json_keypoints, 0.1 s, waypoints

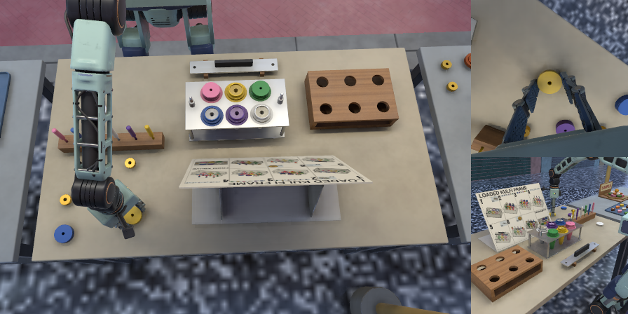R 687 -65 28, 0 0 -100, 72 -70 0, 49. Base. Camera 866 207 1022, -32 2 -95, 5 100 1
{"arm": {"points": [686.4, -65.7, 147.5, 662.1, -41.6, 27.5, 711.2, -89.3, 27.5]}, "base": [0.0, 0.0, 0.000]}

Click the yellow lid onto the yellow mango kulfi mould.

{"arm": {"points": [686.9, -65.8, 174.5, 664.9, -44.3, 54.6, 708.5, -86.6, 54.4]}, "base": [0.2, -0.5, 0.000]}
